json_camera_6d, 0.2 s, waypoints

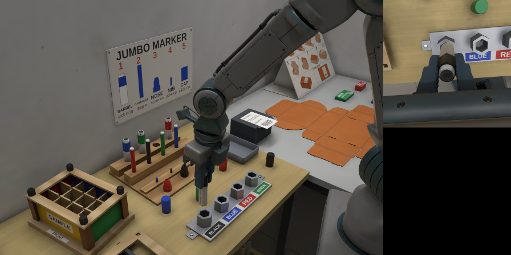R 28 126 837, -8 83 55, 66 -37 65, 20. Camera 652, 0 -87 -49
{"arm": {"position": [0.028, 0.126, 0.837], "rotation": [-0.743, -0.414, 0.526, 0.665, -0.368, 0.650], "gripper": 0.020}}

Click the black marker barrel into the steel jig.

{"arm": {"position": [0.032, 0.138, 0.835], "rotation": [-0.743, -0.411, 0.528, 0.665, -0.367, 0.651], "gripper": 0.000}}
